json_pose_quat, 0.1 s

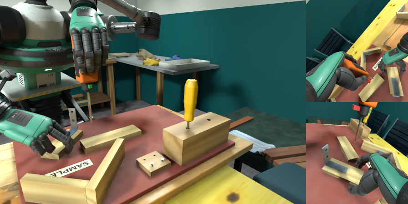R 395 -180 33, -10 37 -93, 89 45 9, 63, tips 15 8 124, 24 86 126, 7 86 125, -10 40 66, -22 39 59. L 448 -101 235, -1 0 -100, -82 57 1, 33, tips 26 -26 123, 19 -77 125, 3 -71 125, -12 -67 121, -28 -71 109. Base. Camera 862 -392 312, -55 76 -33, 81 59 0
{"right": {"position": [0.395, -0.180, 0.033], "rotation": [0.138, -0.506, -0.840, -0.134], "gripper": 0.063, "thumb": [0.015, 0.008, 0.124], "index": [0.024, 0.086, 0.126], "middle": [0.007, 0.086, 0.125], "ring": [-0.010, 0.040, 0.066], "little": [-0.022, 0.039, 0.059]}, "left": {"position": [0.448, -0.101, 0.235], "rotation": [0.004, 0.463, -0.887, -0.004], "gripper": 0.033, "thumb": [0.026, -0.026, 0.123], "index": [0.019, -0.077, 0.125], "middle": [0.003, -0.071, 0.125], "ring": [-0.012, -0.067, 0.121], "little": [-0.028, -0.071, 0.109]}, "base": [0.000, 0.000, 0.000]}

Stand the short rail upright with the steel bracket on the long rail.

{"right": {"position": [0.387, -0.163, 0.032], "rotation": [0.153, -0.510, -0.838, -0.118], "little": [-0.021, 0.039, 0.059]}, "left": {"position": [0.501, -0.090, 0.242], "rotation": [0.004, 0.451, -0.893, -0.004], "gripper": 0.018, "thumb": [0.024, -0.067, 0.104], "index": [0.021, -0.053, 0.119], "middle": [0.004, -0.058, 0.120], "ring": [-0.012, -0.064, 0.120]}}
